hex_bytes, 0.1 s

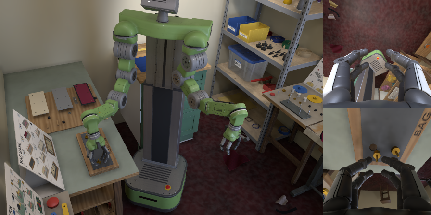R -279 1147 1039, 13 97 -20, 83 0 55, 20, tips 18 -18 147, 18 18 146, -18 18 146, -18 -18 146. L 408 1086 1098, 0 100 0, -73 0 -69, 40, tips 18 28 147, 18 -28 146, -18 -28 146, -18 28 146. Base. Camera 2031, 3 60 80, 100 -4 0

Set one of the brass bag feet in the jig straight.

800800800800800800E2680083C7FF8007C97FF8007C97FF8008377FF800800800800800800AF5800800800800800800800800800800800800800800800
